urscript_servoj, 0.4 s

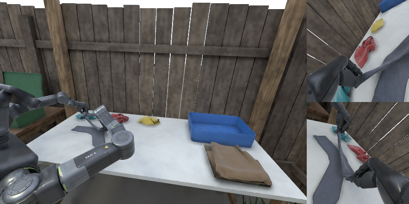R joints 111 22 -86 94 71 -57 38, 589 56 111, 13 12 -98, 74 65 17, 0, tips 15 40 125, 21 52 126, 4 51 125, -12 47 121, -28 49 109. L joints 115 66 -92 94 82 -53 18, 628 345 109, 17 -4 -98, -96 23 -18, 0, tips 15 -38 125, 21 -52 126, 4 -52 126, -12 -47 122, -28 -49 109. Torso joints 141. Base. Camera 18 -696 641, 80 49 -35, 53 -84 4
servoj([1.9381, 0.3855, -1.4994, 1.6355, 1.2379, -0.9905, 0.6586]) # right
rq_move(255) # right
set_thumb([0.015, 0.040, 0.125]) # right
set_index([0.021, 0.052, 0.126]) # right
set_middle([0.004, 0.051, 0.125]) # right
set_ring([-0.012, 0.047, 0.121]) # right
set_little([-0.028, 0.049, 0.109]) # right
servoj([2.0129, 1.1544, -1.6019, 1.6423, 1.4348, -0.9307, 0.3161]) # left
rq_move(255) # left
set_thumb([0.015, -0.038, 0.125]) # left
set_index([0.021, -0.052, 0.126]) # left
set_middle([0.004, -0.052, 0.126]) # left
set_ring([-0.012, -0.047, 0.122]) # left
set_little([-0.028, -0.049, 0.109]) # left
set_torso([0.141])
set_base([0.000, 0.000, 0.0000])

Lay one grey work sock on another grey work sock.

servoj([1.9125, 0.3786, -1.5244, 1.6978, 1.2090, -1.0301, 0.7240]) # right
set_thumb([0.020, 0.079, 0.104]) # right
set_index([0.019, 0.029, 0.116]) # right
set_middle([0.005, 0.041, 0.120]) # right
set_little([-0.028, 0.050, 0.109]) # right
servoj([1.9802, 1.2003, -1.6141, 1.7072, 1.4222, -0.9488, 0.3370]) # left
set_thumb([0.020, -0.078, 0.104]) # left
set_index([0.019, -0.029, 0.115]) # left
set_middle([0.005, -0.041, 0.120]) # left
set_base([0.000, 0.000, -0.0001])
